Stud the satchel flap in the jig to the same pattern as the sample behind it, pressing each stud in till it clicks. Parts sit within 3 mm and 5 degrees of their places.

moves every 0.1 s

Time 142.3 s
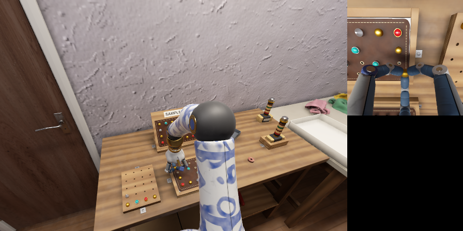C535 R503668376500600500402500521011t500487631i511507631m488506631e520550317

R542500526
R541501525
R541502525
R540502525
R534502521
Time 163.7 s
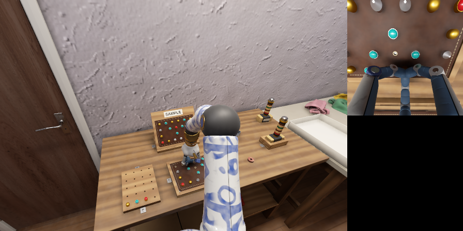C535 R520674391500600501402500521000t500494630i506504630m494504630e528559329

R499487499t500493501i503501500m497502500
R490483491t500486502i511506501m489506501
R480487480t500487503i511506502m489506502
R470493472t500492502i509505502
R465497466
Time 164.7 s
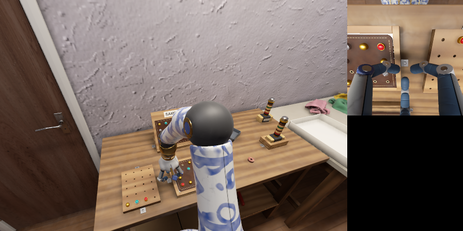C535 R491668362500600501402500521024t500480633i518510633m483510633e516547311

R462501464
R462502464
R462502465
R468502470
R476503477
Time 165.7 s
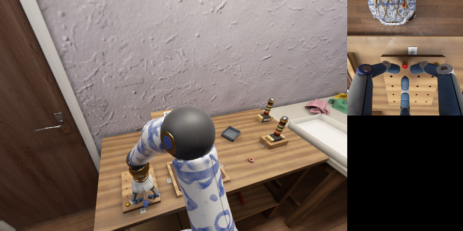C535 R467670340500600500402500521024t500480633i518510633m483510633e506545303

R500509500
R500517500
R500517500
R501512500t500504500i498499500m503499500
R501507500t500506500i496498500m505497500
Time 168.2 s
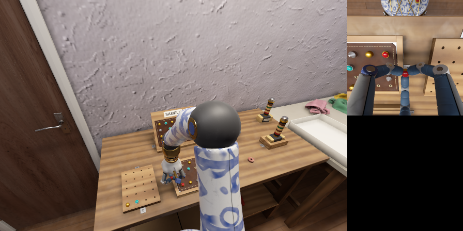C535 R498668362500600500402500521011t500487631i513507632m489506632e519546309

R538501526
R538500526
R538501527
R538501527
R537502526
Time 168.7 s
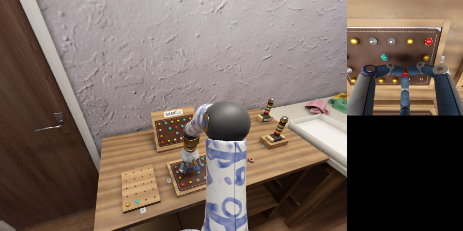C535 R520668377500600500402500521011t500487631i513507632m489506632e527550317

R531502522
R524503517
R513502509
hold
hold
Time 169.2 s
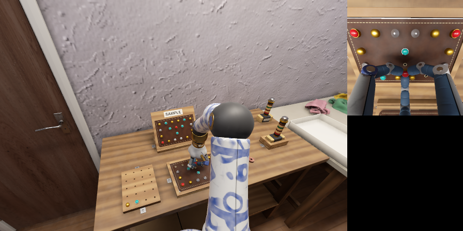C535 R528669383500600500402500521011t500487631i513507632m489506632e532553321

hold
R501509500
R501518500
R500518501
R500513500
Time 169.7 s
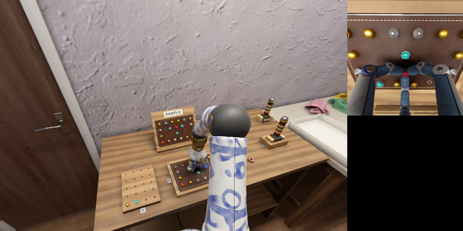C535 R528676383500600500402500521011t500487631i513507632m489506632e532556324

R500506500
hold
hold
Rt500504498i494497496m506496496
R500500500t500501500i499500500m501500500
R500499500t500499500i501500500m499500500
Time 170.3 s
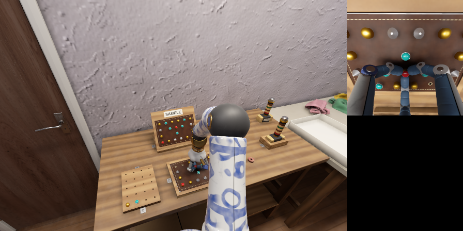C535 R528677383500600500402500521011t500487632i513507632m489506632e532557325

Rt500498500i501501500m499501500
Rt500498499i502501499m498501499
R500499500t500497499m498501499
R500495500t500495500i504502500m495503500
R500492500t500502501i499500501m502499501
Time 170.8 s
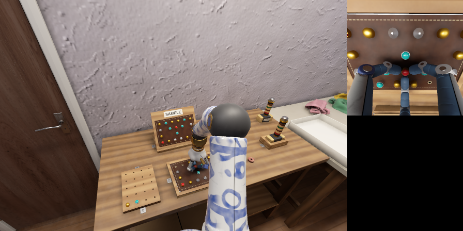C535 R528675383500600500402500521021t500481632i516509631m485509632e532556325

R500491499t500504501i497499501
R500492500t500505501
R500495500t500504500i496498500m504498500
Rt500504500i496498500m504498500
Rt500504500i496498500m504498500
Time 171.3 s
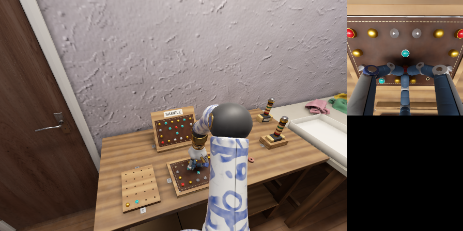C535 R528672383500600500402500521007t500489632i511507632m490505633e532555323

Rt500504500i496498500m504498500
R500503500t500504500i496498500m504498500
R500506500t500505500i496497500m504498500
R500511500i496497500m504498500
R500515500t500501499i499499499m501499499
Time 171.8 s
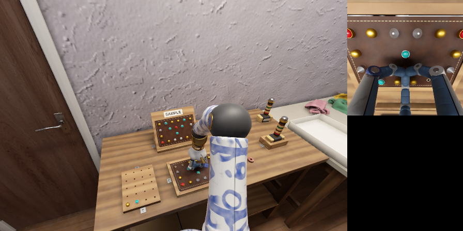C535 R528674384500600501402500521000t500493632i508505633m493505633e532555324

R500516500t500504497i494496496m506496496
Rt500508495i489494492m511493492
Rt500510495i487492491m514491491
hold
R500509499i489493494m512492493
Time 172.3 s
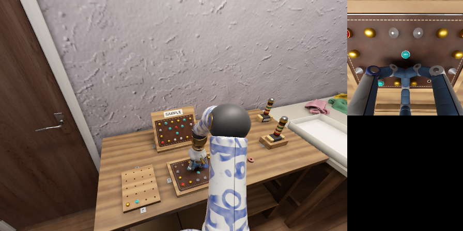C535 R528675384500600501402500521000t500494629i506504629m494504630e532556325

R500498499t500503499i494496497m507495496
R498487498t500493502i504502501m496501501
R489483492t500486503i511506502m489506502
R477487485i511507502m489507501
R466494479t500492501
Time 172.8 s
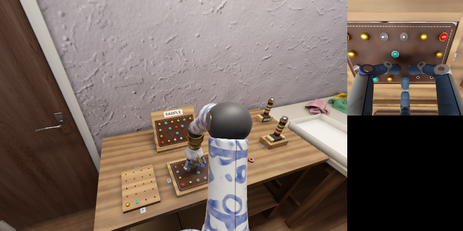C535 R523669380500600500402500521017t500482633i514508632m486508632e530552320

R459497474
R456498471
R456499471
R456499471
R456499472
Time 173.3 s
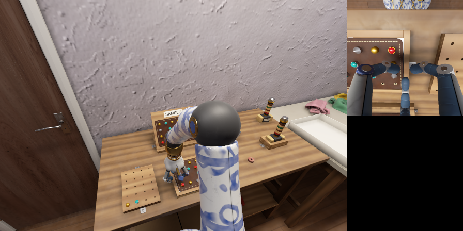C535 R500668364500600501402500521025t500479633i518510633m483511632e520547311

R456500472
R456500472
R456500471
R457501471
R457502472
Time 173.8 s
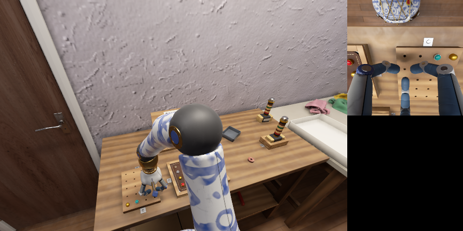C535 R473669346500600500402500521025t500479633i518510633m483511632e510545305

R457502473
R463502477
R472503482
R485502490
hold
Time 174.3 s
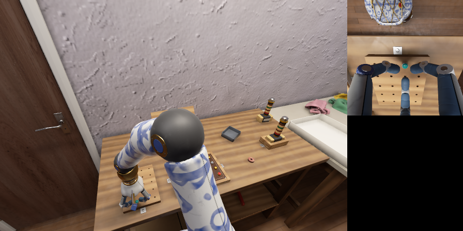C535 R458670337500600500402500521025t500479633i518510633m483511632e502547303

hold
hold
R500510500e492503502
R500519501e488507507
R500518501e491508508
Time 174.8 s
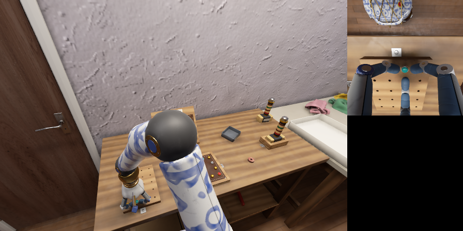C535 R458674337500600500402500521025t500479633i518510633m483511632e499548305

R501512500t500504500i498499500m502498500e495505506
R501506499t500506500i496498500m504497500e497503503
R500503500e498501501
Rt500504500i496498500m504498500e499501501
Rt500504500i496498500m504498500
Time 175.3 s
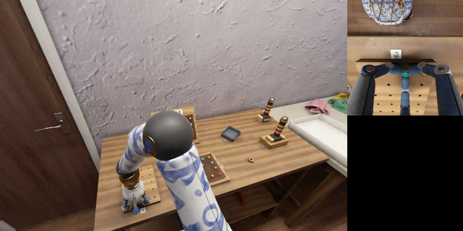C535 R458677337500600500402500521014t500486632i514508632m487508632e497550307

Ri496498500m504498500
Rt500500499i498499499m502499499
Rt500504496i493496494m507496494
R500501500t500508494i488493491m511493491
R500498500t500508494i488493491m512493491
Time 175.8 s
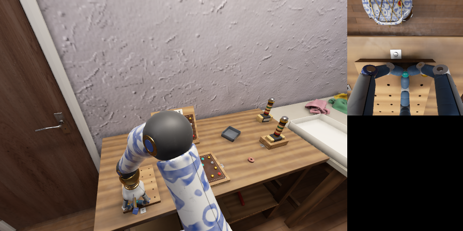C535 R458678337500600500402500521011t500487631i512507631m488507631e497550307

R500493500m511494492
R500485500
R502480501
R510482509
R520487519
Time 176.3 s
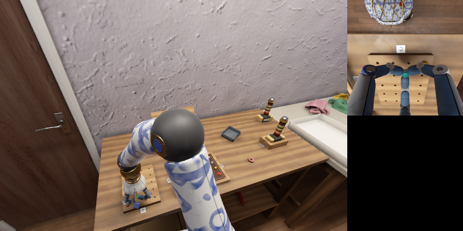C535 R461669340500600500402500521011t500487631i512507631m488506631e502547304

R530493528
R536497534
R538498536
R539499536
R539499536
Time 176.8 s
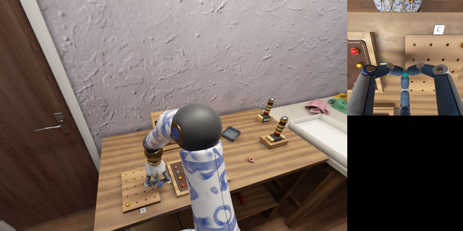C535 R479668357499600499402500521011t500487631i512507631m488506631e511547309

R539500536
R539501536
R539501536
R539501536
R538502535
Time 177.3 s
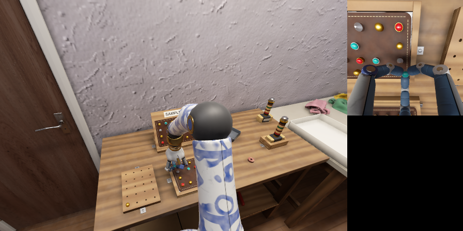C535 R500668377500600499402500521011t500487631i512507631m488506631e519552319

R532503530
R524503523
R513502513
R504500504
hold
